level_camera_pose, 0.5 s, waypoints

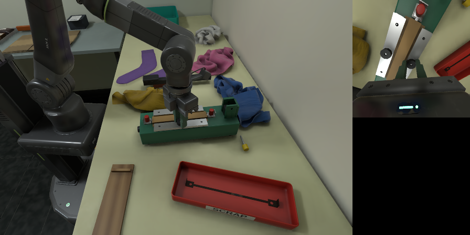R -4 439 421, 0 100 0, 59 0 -80, 23. Base. Camera 529, -3 71 71, 100 4 0
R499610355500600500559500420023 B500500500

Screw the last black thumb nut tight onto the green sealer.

R499610355500600500546500411036
